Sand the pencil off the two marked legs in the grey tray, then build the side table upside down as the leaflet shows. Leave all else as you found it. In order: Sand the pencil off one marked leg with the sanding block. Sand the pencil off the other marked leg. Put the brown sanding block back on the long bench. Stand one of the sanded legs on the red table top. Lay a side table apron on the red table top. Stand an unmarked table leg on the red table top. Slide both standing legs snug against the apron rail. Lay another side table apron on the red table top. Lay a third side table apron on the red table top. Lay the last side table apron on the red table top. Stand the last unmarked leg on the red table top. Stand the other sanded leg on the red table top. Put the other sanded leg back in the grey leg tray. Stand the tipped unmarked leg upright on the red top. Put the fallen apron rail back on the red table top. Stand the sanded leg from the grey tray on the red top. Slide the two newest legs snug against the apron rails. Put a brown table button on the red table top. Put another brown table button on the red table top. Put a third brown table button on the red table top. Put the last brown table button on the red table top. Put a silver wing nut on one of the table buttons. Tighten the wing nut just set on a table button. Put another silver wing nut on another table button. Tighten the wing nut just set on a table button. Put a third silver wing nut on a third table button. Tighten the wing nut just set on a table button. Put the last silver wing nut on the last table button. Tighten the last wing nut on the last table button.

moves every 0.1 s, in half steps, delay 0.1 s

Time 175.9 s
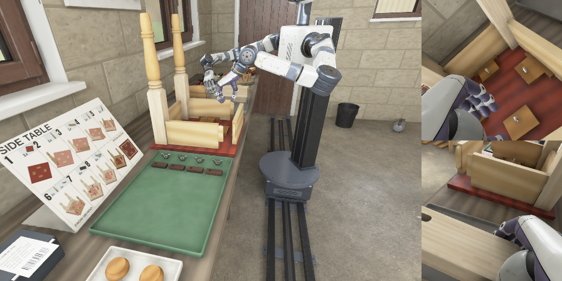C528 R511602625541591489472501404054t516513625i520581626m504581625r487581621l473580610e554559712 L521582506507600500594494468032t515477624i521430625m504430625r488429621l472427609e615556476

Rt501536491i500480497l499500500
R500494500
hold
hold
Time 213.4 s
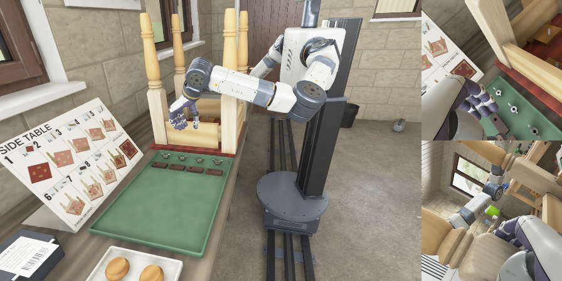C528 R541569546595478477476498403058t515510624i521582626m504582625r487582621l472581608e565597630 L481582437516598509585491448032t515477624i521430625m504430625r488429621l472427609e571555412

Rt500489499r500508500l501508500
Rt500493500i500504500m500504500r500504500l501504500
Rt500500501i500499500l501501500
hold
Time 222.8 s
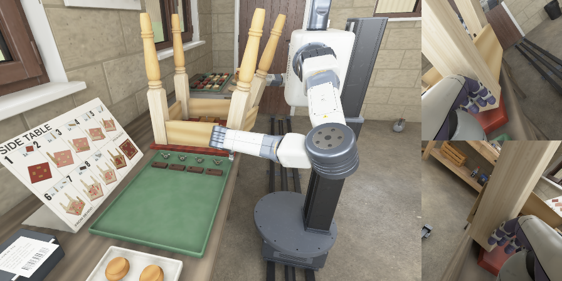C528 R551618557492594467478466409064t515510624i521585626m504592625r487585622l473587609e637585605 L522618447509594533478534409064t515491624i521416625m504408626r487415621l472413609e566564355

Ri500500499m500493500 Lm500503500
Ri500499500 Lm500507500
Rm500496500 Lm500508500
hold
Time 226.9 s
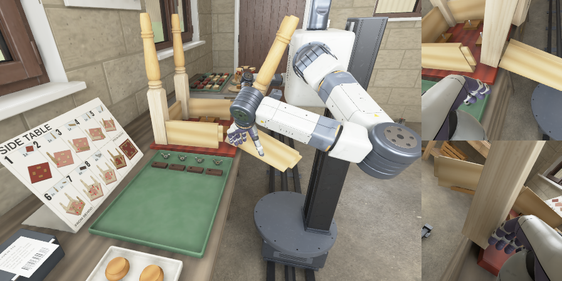C528 R551618557492594467478466409060t515510624i521584625m504584625r487585622l473587609e637585605 L535593415535594505539491409096t515513623i521394624m504394625r487393622l472395602e596565355

L522480462494464480500
L520484466496464478500
L520490470498466478500
L518494474498466480500
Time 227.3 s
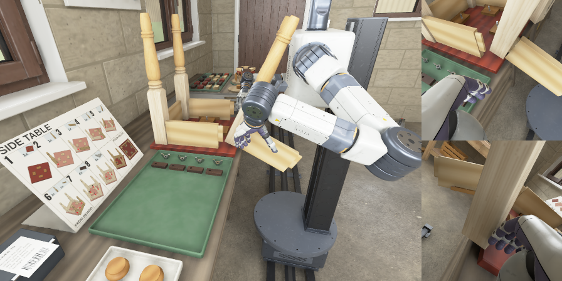C528 R551618557492594467478466409060t515510624i521584625m504584625r487585622l473587609e637585605 L540589408544589512559481421096t515513623i521394624m504394625r487393622l472395602e604568358

L516500476498466478500
L514504480500464478500
L512508484504466478500
L512512490504466478500
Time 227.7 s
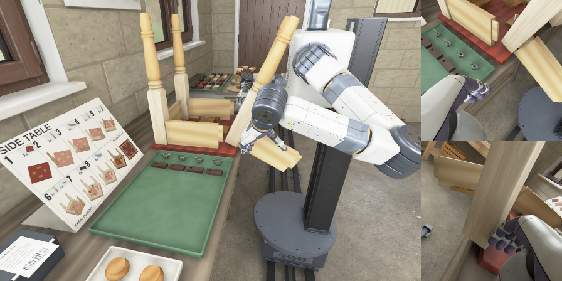C528 R551618557492594467478466409060t515510624i521584625m504584625r487585622l473587609e637585605 L544588404553582523572472437096t515513623i521394624m504394625r487393622l472395602e610569360

L512518494504466478500
L512522500504468476500e524518518
L512528506506468476500e522530526
L512530512508468474500
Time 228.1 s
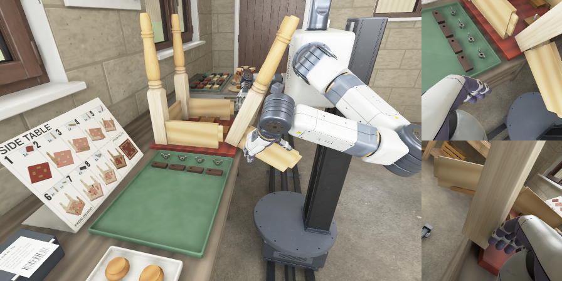C528 R551618557492594467478466409060t515510624i521584625m504584625r487585622l473587609e637585605 L547591403557573538580462453096t515513623i521394624m504394625r487393622l472395602e616570362

L514536516508468474500
L516540520508470474500
L518542526508470474500
L518546530510470474500e532520530
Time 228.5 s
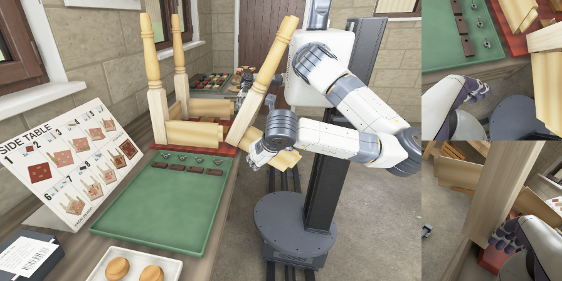C528 R551618557492594467478466409060t515510624i521584625m504584625r487585622l473587609e637585605 L550597406559560554580450468096t515513623i521394624m504394625r487393622l472395602e621573367

L520550536510470472500e530540546
L522554542510472472500e530540550
L526556548510474472500
L530558554510474472500
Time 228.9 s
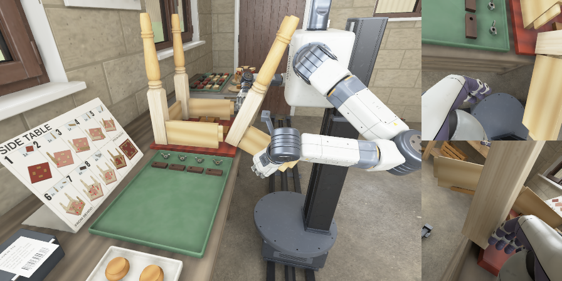C528 R551618557492594467478466409060t515510624i521584625m504584625r487585622l473587609e637585605 L553606413556545569575437480096t515513623i521394624m504394625r487393622l472395602e626579375

L534560558510474470500
L536564564512476468500
L538566566512476468500
L542568572512478468500
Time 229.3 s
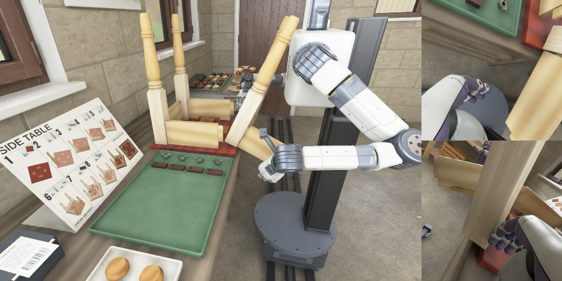C528 R551618557492594467478466409060t515510624i521584625m504584625r487585622l473587609e637585605 L560617425551528581564424486096t515513623i521394624m504394625r487393622l472395602e634582383

L546568576510478468500
L544562572510482472500
L534548556508486478500
L522532538504490486500
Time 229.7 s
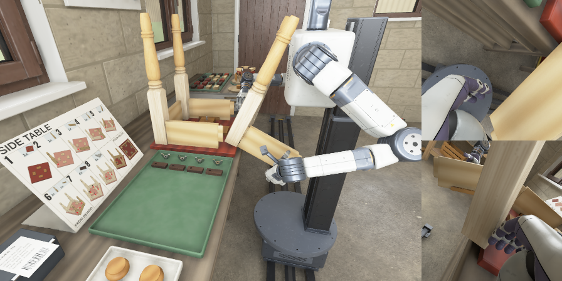C528 R551618557492594467478466409060t515510624i521584625m504584625r487585622l473587609e637585605 L568629440543511590549413487096t515513623i521394624m504394625r487393622l472395602e640584393

hold
hold
hold
hold
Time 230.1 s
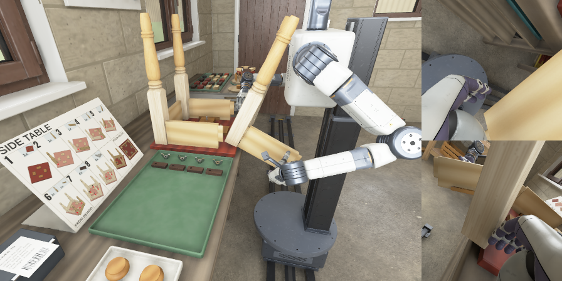C528 R551618557492594467478466409060t515510624i521584625m504584625r487585622l473587609e637585605 L570633444539507592544411488096t515513623i521394624m504394625r487393622l472395602e642584397

L500500500
Lt500502499i500496498m500498499
Lt500510496i500488494m500492496r500496498l500499499
Lt500517491i500481488m500485491r500488493l499493495
Lt501521486i500482487m500485489r500484490l499489491
Lt500515488i500488490m500485488r500484488l497481483
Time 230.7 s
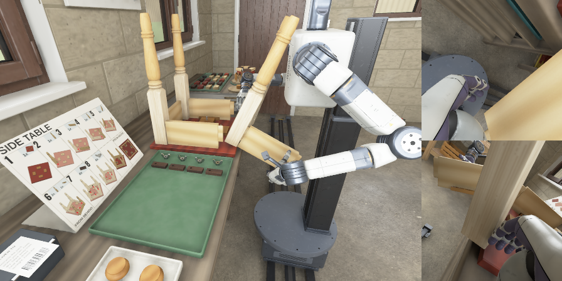C528 R551618557492594467478466409060t515510624i521584625m504584625r487585622l473587609e637585605 L570633444539507592544411488096t515521619i521384619m504387622r487389619l472395602e642584396

Lt499508492i500493493m500489491
Lt499504495r500492493l498490489
Lr500495496l499495494
L500500502t500497502i500505504m500505504r500504504l502504504
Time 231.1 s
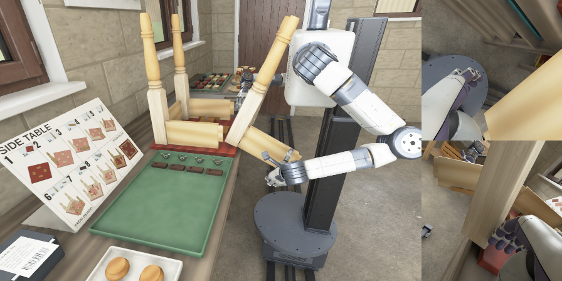C528 R551618557492594467478466409060t515510624i521584625m504584625r487585622l473587609e637585605 L570633444539507592544411488096t515536607i521371607m504371609r487373607l470379588e642584396

L504502514t500495505i500510509r500505504
L508504528502500502500i500505505r500505504e510496508
L514506538502498502500t500496504i500505504m500505504r500505504e512488500
L516506540t500497503m500504504e512488502
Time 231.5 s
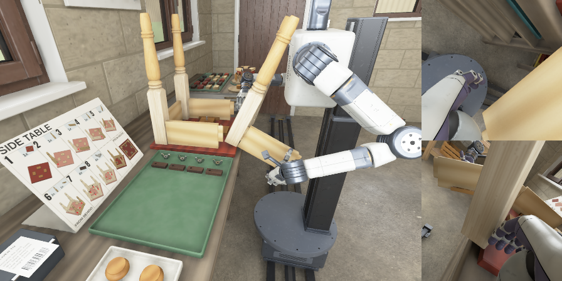C528 R551618557492594467478466409060t515510624i521584625m504584625r487585622l473587609e637585605 L571633447539507592544411487096t515532611i521378614m504375613r487376610l472384593e643584397

L516506538500498502500t500497502r500503502e512490506
L512504534t500497502e508490502
L510504528t500499500i500503501m500502500e504488490
L508502522i500501501m500501500e500490486
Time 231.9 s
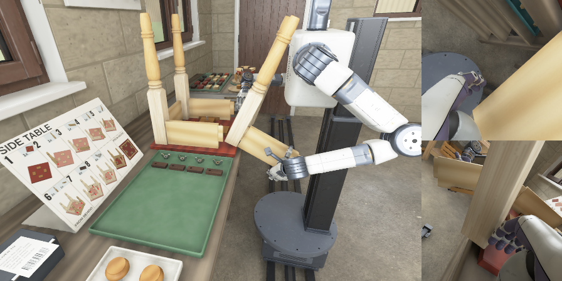C528 R551618557492594467478466409060t515510624i521584625m504584625r487585622l473587609e637585605 L574634454538507592546412487096t515528614i521380615m504379617r487379613l472384593e645582398

L508502520t500499500e502494494
L508500518i500499500m500499500
L504500514
hold
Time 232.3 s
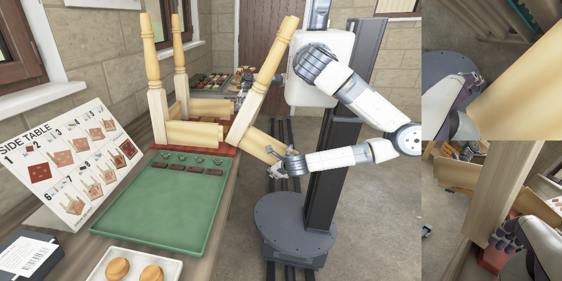C528 R551618557492594467478466409060t515510624i521584625m504584625r487585622l473587609e637585605 L576634458538507592546412488096t515526614i521380616m504380617r487379613l472384593e646581396

hold
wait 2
L500502502
L502502504t500497502i500507504m500506504r500505504l500506505
Lt500488508i500513508m500512508r500511508l500511509
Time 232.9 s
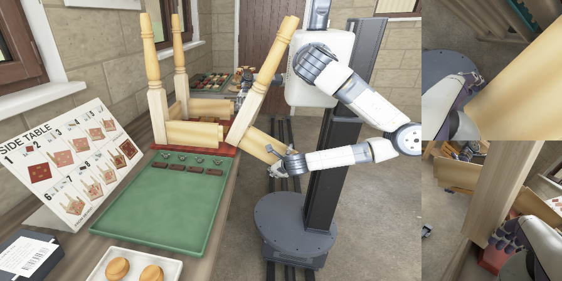C528 R551618557492594467478466409060t515510624i521584625m504584625r487585622l473587609e637585605 L576634459538507592546412488096t515526614i521380616m504380617r487379613l472384593e646581397

Lm500512507r500511507l500511508
Li500510506m500511505r500511505l500507505
Lt501503498i500499499m500506502
Lt501483505i500509503m500502500r500501500l500502501
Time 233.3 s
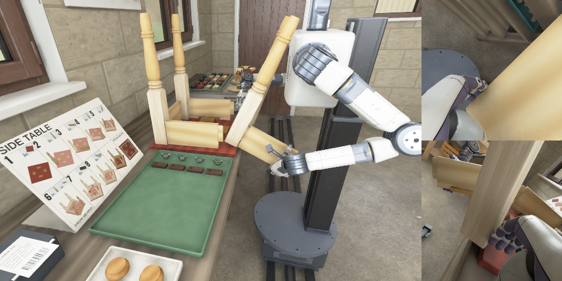C528 R551618557492594467478466409060t515510624i521584625m504584625r487585622l473587609e637585605 L576635460538507592546412488096t514520620i521388621m504391624r487391620l472396602e646581397

Lt501469507i500514504m500504500
Lt500459507i500518504m500506500r500506502
Li500519505m500508501r500502501
Lm500510501r500507502
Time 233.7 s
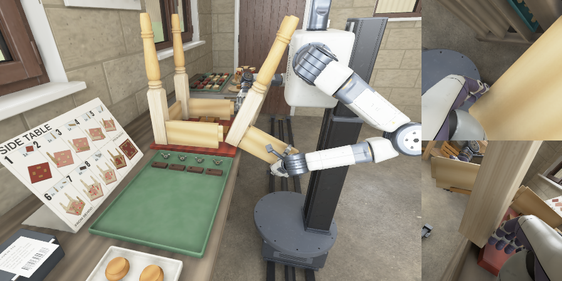C528 R551618557492594467478466409060t515510624i521584625m504584625r487585622l473587609e637585605 L576635460538507592546412488096t515516621i521390622m504391624r487393621l472398603e646581397

Lr500505501
hold
hold
L498502494
L496500490
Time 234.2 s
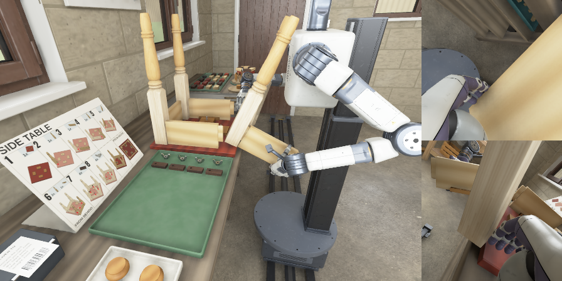C528 R551618557492594467478466409060t515510624i521584625m504584625r487585622l473587609e637585605 L576634460539506592545412487096t515515622i521390622m505391624r487396621l472398603e646581397

L496500486t499465505i499519505m499511501r501504501
L496500486
L496502488
L498502492t499476505i500513504m500508501r501502500
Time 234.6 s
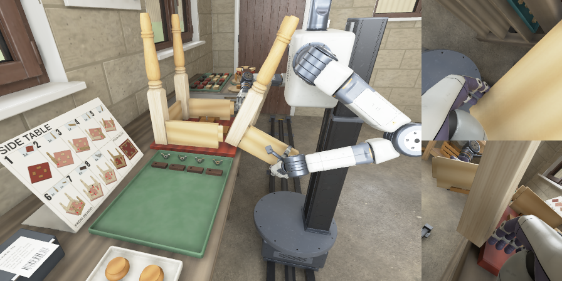C528 R551618557492594467478466409060t515510624i521584625m504584625r487585622l473587609e637585605 L576635457539506592545412487085t514498626i521400626m504397624r488398622l472398603e645580396

Lt501518498i501490498m500494500r500493499l500498499
Lt501532494i501483495m500489498r499491498l500497498
Lt501528493i500484494m500489497r499490497l500495497
Lt500521491i500485492m500488494r500491495l500492494
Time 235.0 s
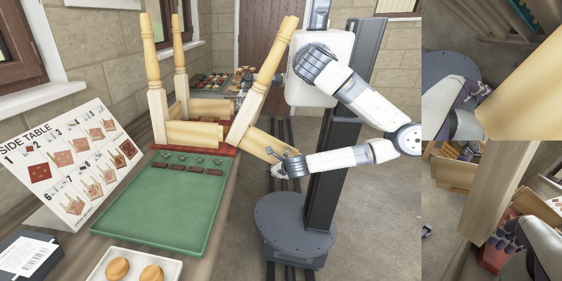C528 R551618557492594467478466409060t515510624i521584625m504584625r487585622l473587609e637585605 L576635457538507592546412488096t515508624i521395624m504393624r488392621l472396602e645580395

Lt498512494i500488494r500491495l500491494
Lt500507496i500490494r500494496
Li500494496
Lt501501500i500495496
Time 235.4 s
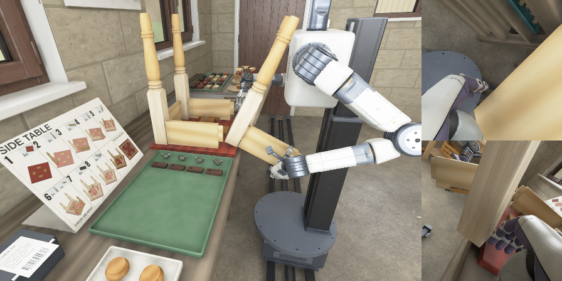C528 R551618557492594467478466409060t515510624i521584625m504584625r487585622l473587609e637585605 L576635457538507592546412488096t514523617i521385620m504383619r487383616l472386595e645580396

Li500495497
hold
hold
hold
hold
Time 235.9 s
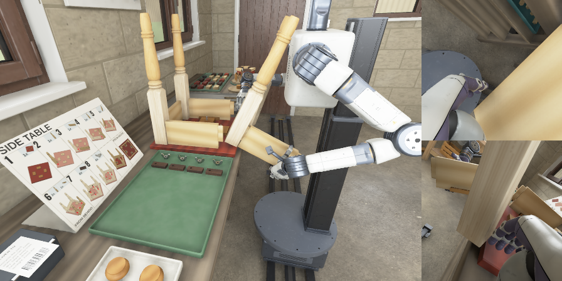C528 R551618557492594467478466409060t515510624i521584625m504584625r487585622l473587609e637585605 L576635457538507592546412488096t515524617i521384620m504383619r487382615l472386595e645580396

hold
Ll500499499
hold
hold
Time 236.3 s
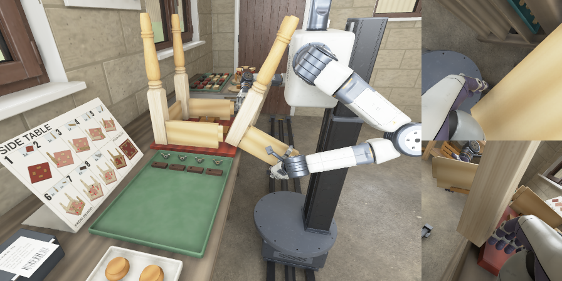C528 R551618557492594467478466409060t515510624i521584625m504584625r487585622l473587609e637585605 L576635457538507592546412488096t515524617i521384620m504383619r487382615l472385595e645580396

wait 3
L498498500502496500500
L496496502504492500500
L496496504504488500500
L496496504504488498500
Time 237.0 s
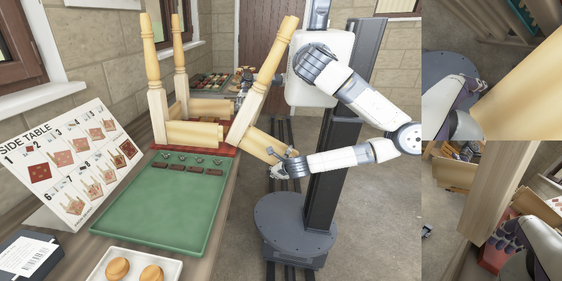C528 R551618557492594467478466409060t515510624i521584625m504584625r487585622l473587609e637585605 L575634457535505593546412488096t515524617i521384620m504383619r487382615l472385594e646580396

L496498504504490498500
L496498504504492498500e504492498
hold
hold
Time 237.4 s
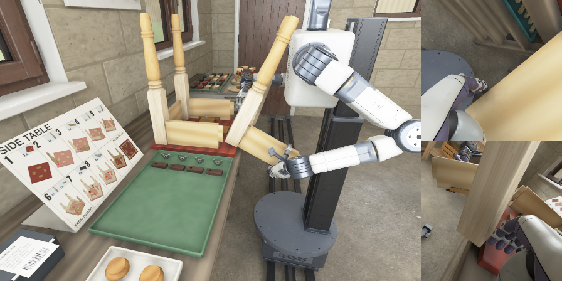C528 R551618557492594467478466409060t515510624i521584625m504584625r487585622l473587609e637585605 L574634458529503596546412489096t515524617i521384620m504383619r487382615l472385594e648579398

L498500500500498500500
hold
hold
hold
